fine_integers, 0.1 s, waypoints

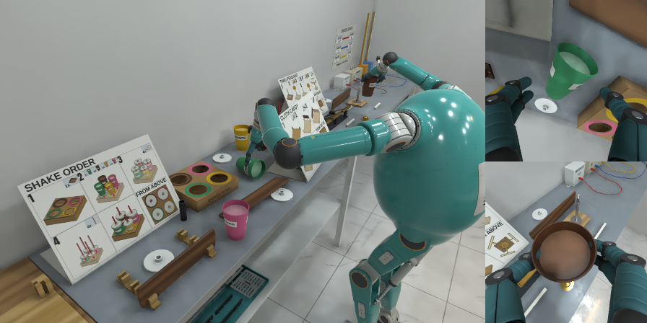R 595 -603 234, 61 -44 -66, -58 -81 1, 71, tips 0 -47 146, 12 42 147, -12 41 147. L 509 387 99, 29 0 -96, -47 87 -14, 104, tips 0 61 145, 12 -60 147, -12 -60 147. Base. Camera -397 1184 722, 68 -56 -48, -64 -77 0
59498,-60343,23354,25178,-8032,11422,7131,0,-4691,14556,1151,4225,14662,-1151,4076,14671,50893,38689,9939,-7274,27582,-1046,10376,0,6110,14546,1152,-5985,14664,-1151,-5966,14685,0,0,0

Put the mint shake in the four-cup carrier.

59498,-60343,23438,25127,-8124,11396,5687,0,-2585,14355,1152,2411,14462,-1152,2362,14468,50834,38690,9668,-5280,27145,-779,10358,0,6073,14537,1151,-6040,14653,-1152,-5954,14674,16,-14,-4
